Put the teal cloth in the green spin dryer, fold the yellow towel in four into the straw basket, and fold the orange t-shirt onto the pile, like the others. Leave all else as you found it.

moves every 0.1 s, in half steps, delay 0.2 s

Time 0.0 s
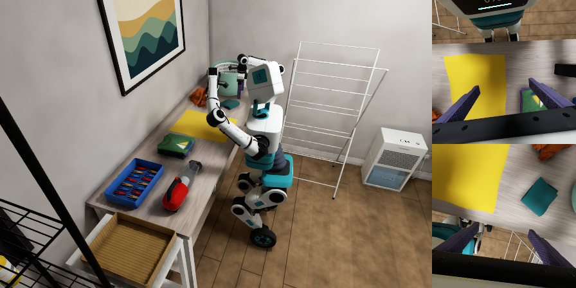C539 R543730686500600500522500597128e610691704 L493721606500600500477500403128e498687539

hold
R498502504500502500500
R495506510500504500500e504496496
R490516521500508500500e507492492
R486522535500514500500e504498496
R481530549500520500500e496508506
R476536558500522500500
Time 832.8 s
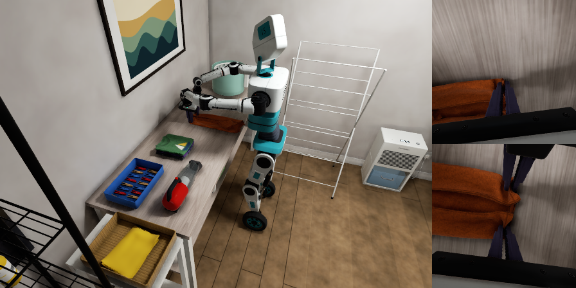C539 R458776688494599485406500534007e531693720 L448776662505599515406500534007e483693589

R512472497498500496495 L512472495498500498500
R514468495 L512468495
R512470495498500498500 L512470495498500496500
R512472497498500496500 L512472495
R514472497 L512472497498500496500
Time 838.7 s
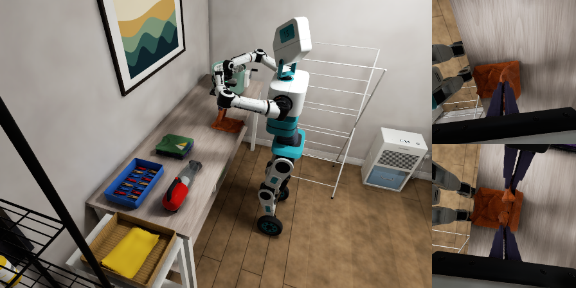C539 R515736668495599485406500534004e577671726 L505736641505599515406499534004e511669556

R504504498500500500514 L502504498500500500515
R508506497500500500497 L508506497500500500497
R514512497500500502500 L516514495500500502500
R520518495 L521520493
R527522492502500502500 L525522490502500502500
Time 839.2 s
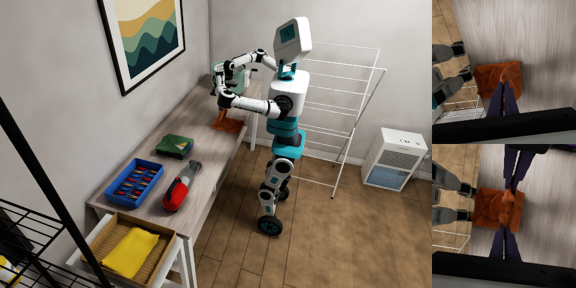C539 R517737668494599485406499534018e578671727 L507737640504599515406499534020e511669556

R529524490502500502500 L527524490502500502500
R529526492 L527526488
R529526492500500502500 L529526490500500502500
R529526492502500504500 L529524490
R529524492 L527524490502500502500
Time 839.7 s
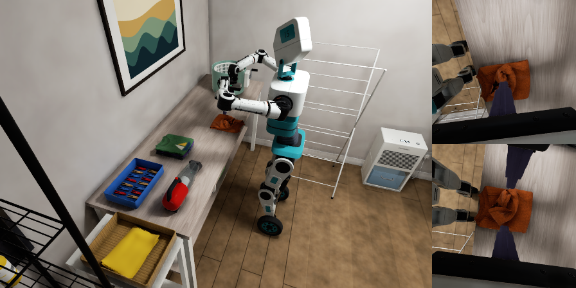C539 R524744665492599486406497534000e581674730 L514744638502599516406497534000e511671552

R527526492 L525526490
R525528492500500502500 L525528490e500502496
R524530494e508506507 L525530492500500500500
R524530494e506504504 L523530494
R523530494 L523532492
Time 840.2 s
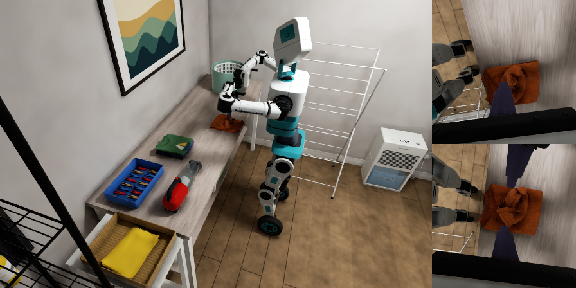C539 R531752663490599487406495534000e583676732 L521751635501599516406495534000e511673550

R523530494 L523532492500500500500
R523530494 L523530494
R523532494 L523530494
R523532494 L521532493
R521532493 L521534491
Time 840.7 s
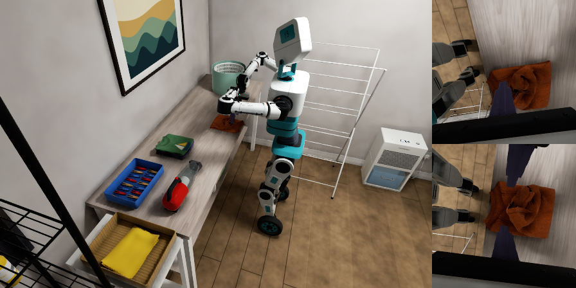C539 R538760661490599487406495534000e584679733 L527760633500599516406495534000e510677550

R519534493500500498500 L519534493
R518534495 L518534495500500498500
R516532495498500498500 L516532495
R514530497 L512530495498500498500
R510522497 L508522497
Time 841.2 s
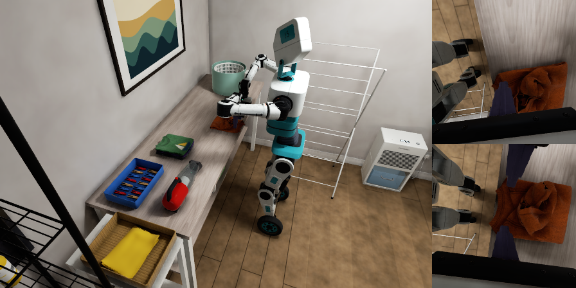C539 R543769660491599487406496534000e583684733 L533769631501599516406496533000e510682551

R506512498 L506514498
R502506498
hold
R500500500500500498500
hold
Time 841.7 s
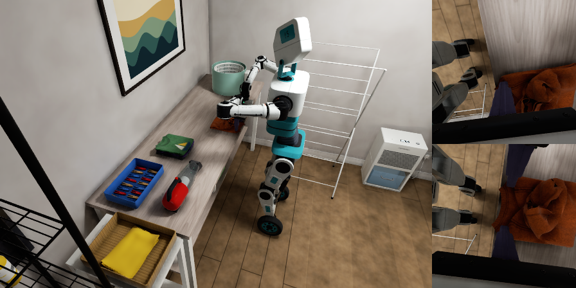C539 R544772659491599486406496534000e583686733 L534773631502599516406497533000e509684552

hold
hold
hold
L498500500
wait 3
B496500500
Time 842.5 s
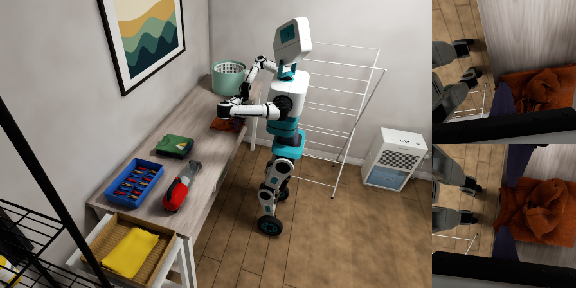C539 R544772659492599486406497534000e583686733 L534772631502599516406497534000e509684552

B484500500
R502500500 B469500500
B460500500
B463500500
B477500500
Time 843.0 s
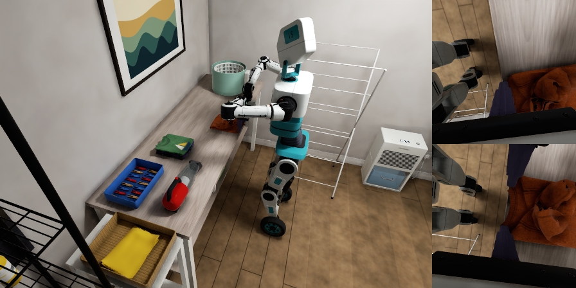C539 R555772656492599486406497534000e594686729 L544772627502599516406497534000e520684548

hold
hold
hold
hold
hold
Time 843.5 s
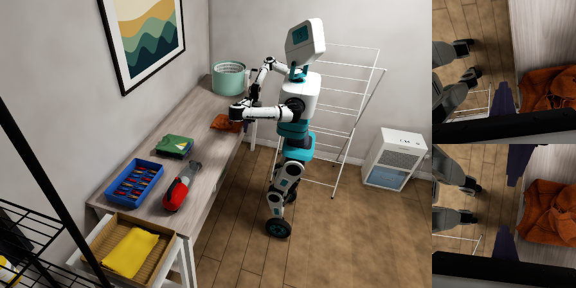C539 R560773654492599486406497534000e599686727 L549773625502599516406497533000e525684546

hold
hold
R500496500502500502500 L496494500
R498492500504498504514 L492488497500502498509
R496486498505496508509 L484478497500504496500
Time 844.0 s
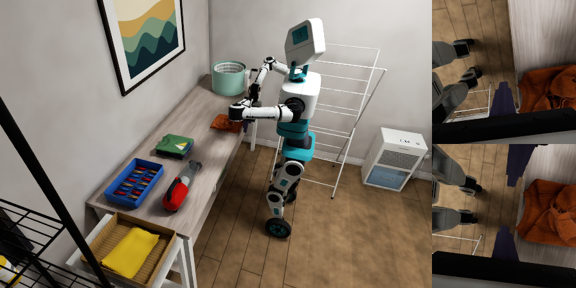C539 R560772654491599487406496534000e599686727 L549772625502599516406497534000e525684546

R494480498507496511516 L478470496498506496516
R492474497511494513500 L474460494498506494500
R492472497511494515524 L472456494498508494524
R490472497511492515500 L470456494498508494500
R492472499513492515508 L470456494498508494508
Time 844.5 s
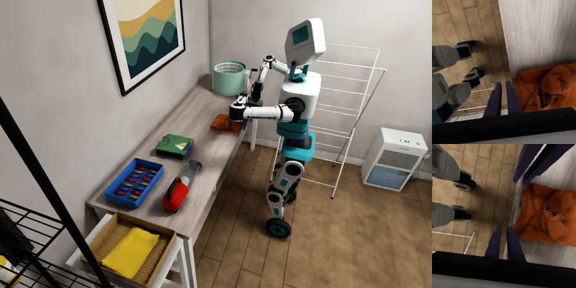C539 R559767653481598494406484529024e597682725 L543763624507599515408501539024e526680541

R492472497513494515500 L470456494500508494500
R492472495511494515506 L470458494498506494506
R490474497511494515500 L470462496498504494500e502484498
R488476499513494515503 L470466500499502492500e502484504
R486484497513496513500 L470478504497498492500
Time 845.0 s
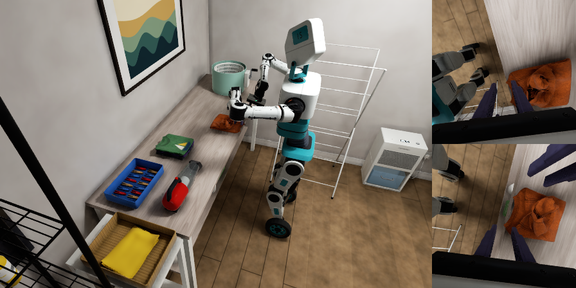C539 R556758653466594504408466519041e593677722 L534751622515598513411508545038e527677539

R482490497513498511500 L471490510495492490500
R478496496513498509500 L473498514495488490500
R476498496513498509500 L473504516495484490503
R476498496513498511500 L475506518495484490500
R476498496513500511505 L475506518495484490500
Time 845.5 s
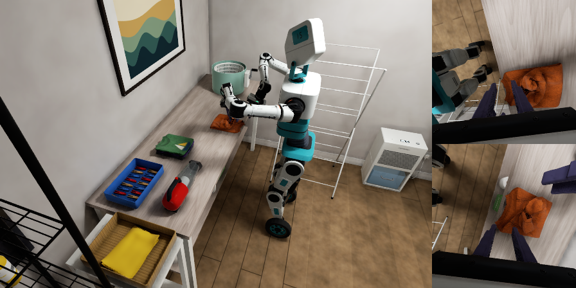C539 R550756652457589515411455512041e586674714 L527749625524597510408519535038e526677544

R476498496513500509500 L473506520495484490500
R476498496513498509503 L473506518495484490500
R476498496513498509500e478490466 L473506518495484490500
R478498496513498509500 L473506520495484490500
R476498496513500511500 L473506520495484490500
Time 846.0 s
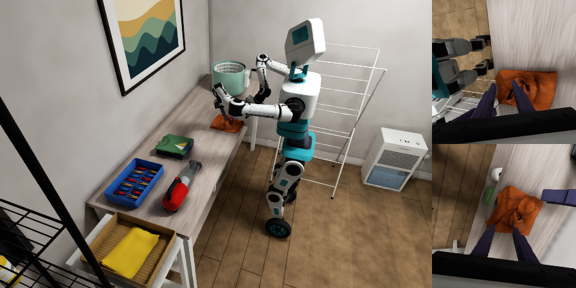C539 R544756651449582525416446504045e579673705 L520750631533594509407531520041e526681554

R476498494511500511500 L473504520495484490506
R476498494513498509500 L473506518495484490500
R478498496513498509500 L473506518495484490500
R478498496511500509500 L475506518495484492500
R482498497509500509505 L479504517495486492506
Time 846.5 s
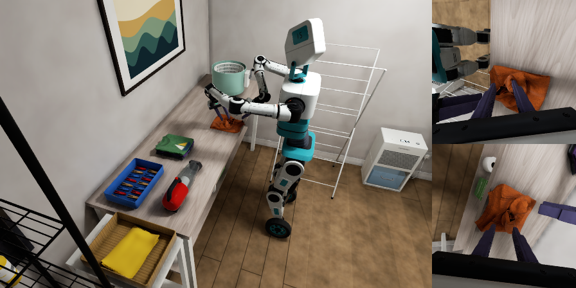C539 R538755650442574534421439497044e574673695 L512752636541590510409541504041e527685566

R488498495508498507500 L485502511496490494506
R492498497 L492502505498494498496
R496500500502500502500 L496502502
R498500500502500500497
R500500500
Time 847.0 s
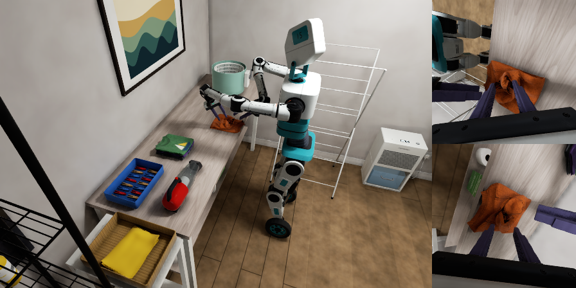C539 R535755649439569538424436493049e572674690 L509752638544589511411545497043e529687574

hold
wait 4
R500502502 L500502500
R498504502 L502504502
R496504502 L504506502
R496504502 L504508500
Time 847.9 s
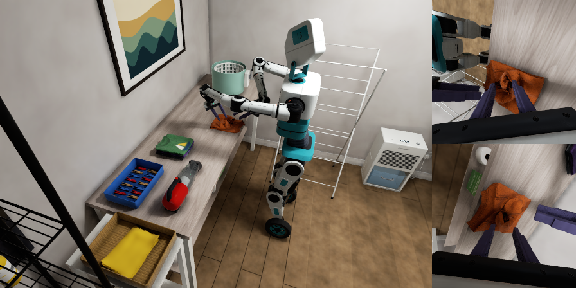C539 R535755649439569538423436493046e572674690 L509753638544589511410544497043e529687574

R496506504 L504510500
R494508504 L506510502
R492508505 L506512502
R492510505 L506514502
R492510505 L506516500500500500504e498498500
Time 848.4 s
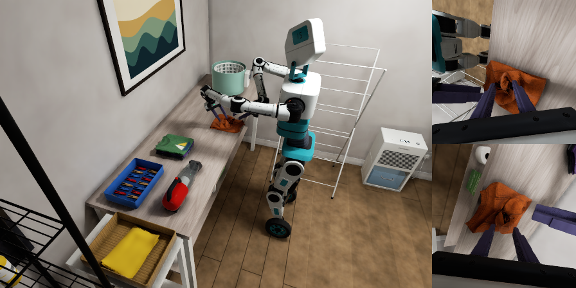C539 R533757650439569538423436493046e572675691 L511755639544589511411545497043e529689574

R489512507 L508516501e498498498
R489512507 L508516503
R489512507 L510518503
R490512505 L508518503
R490512505 L508518503
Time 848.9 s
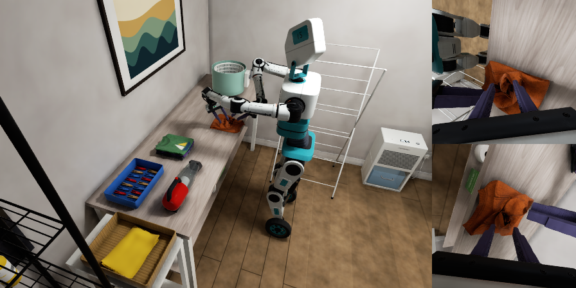C539 R531760652439569538423436493046e572676692 L513760639544589511411545497047e529690573

R490510505498500500500 L508516503
R492510505 L508514503
R492508505 L506512502500500498503
R494508504 L506512500
R494506504 L506510502
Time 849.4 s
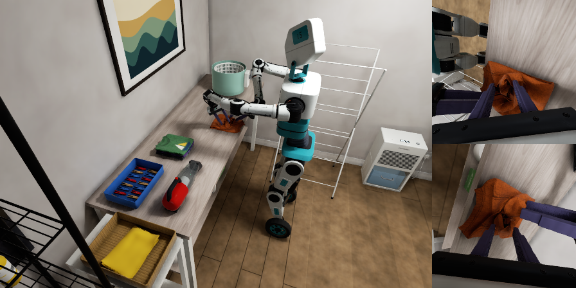C539 R528763653439570537423436493046e572678693 L515764640544589511411545497047e529692572

R496504504 L504508500
R498504502 L502506500500500500496
R498504502 L502504500
hold
L500500500500500500506
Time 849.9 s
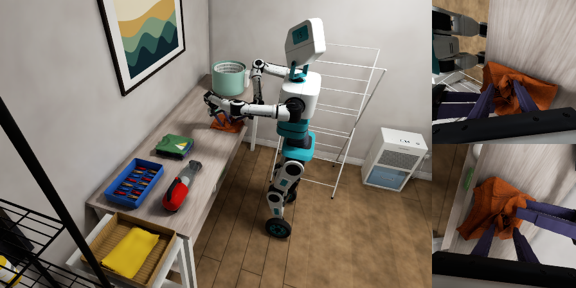C539 R527764654439570537423436493046e572679693 L516766640545589511411545497050e529693572

L500500500
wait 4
R500500500500500500460 L500500500500500500460
R500500500500500500460 L500500500500500500460
R500500500500500500460 L500500500500500500460
L500500500500500500460
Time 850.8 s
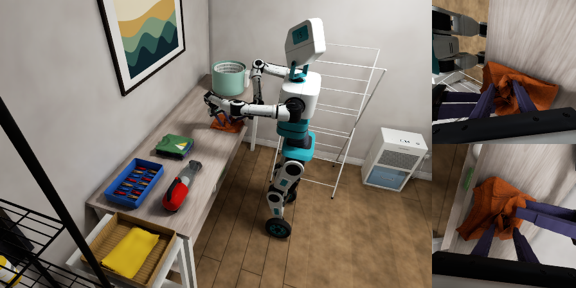C539 R527764654439570537423436493046e572679693 L516766640545589511411545497043e529693572

R500500500500500500490 L500500500500500500490
R500500500500500500495 L500500500500500500495
R500500500500500500490
R500500500500500500481
hold
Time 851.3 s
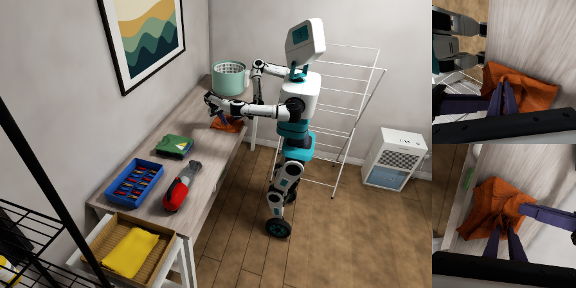C539 R527764654439570537423436493019e572679693 L516766640545589511411545497005e529693572

hold
hold
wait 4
R500498500498500500500 L500498500500502502500
R498496500496500500500 L500496500502502502500
R498496502494500498500 L498494500502502504500
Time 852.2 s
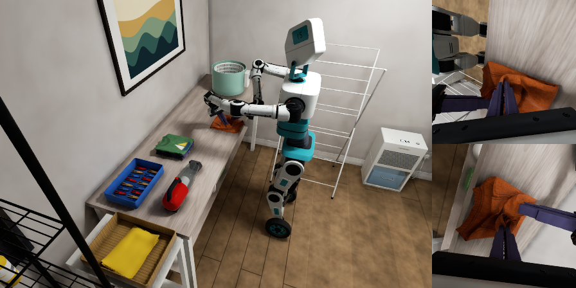C539 R527764654439570537423436494003e573679694 L516766640544589510411545498004e529693572

R500494502492500497500 L498494498502502504500
R500492502490500497500 L500494498504502504508
R500492502490500495500 L500494498504502504500
R498494504490500495500 L498492500504504504500
R498494504488500497500 L498492500502504504500
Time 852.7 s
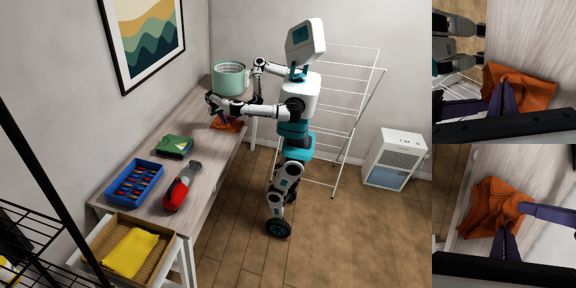C539 R527762655441574532422438498003e575677699 L516765639541590512409541500005e528691569

R500492504488500497500 L498492500502504504490
R500492502490500495500 L500492498504504504500
R500494502490498495500 L500492498504502504500
R498492502490500497500e515488519 L500494498504502504500
R498492502490500497500 L498494500502504504500
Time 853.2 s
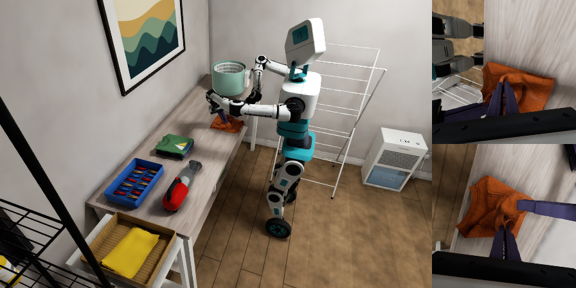C539 R526761656443579524419441504003e580675706 L516762639538592513407538504004e527689566

R500494504490500495500 L498492500502504504500
R500492504490500495500 L500492500504504504500
R500492504490500497500 L500492498504502504500
R498492502490500497500 L498492498504502504500
R498492502490500495500 L498492500502504504500
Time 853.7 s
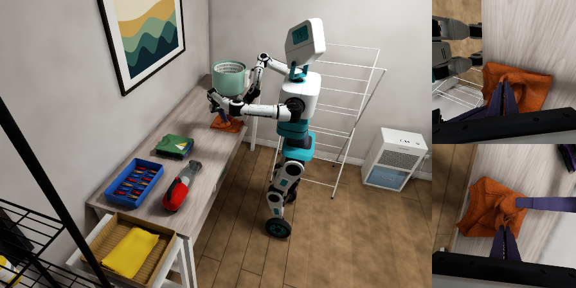C539 R526758657446583516418444510003e584673711 L515760639534593515406533508004e526688563

R498492502488500495500 L500492500502504504500
R500492502488500497500 L500492500504504504500
R500492504490500497500 L498492500504504504500
R500494502490498495500 L498492498502504504500
R498494504490500495500 L498492500502502504500e501486492
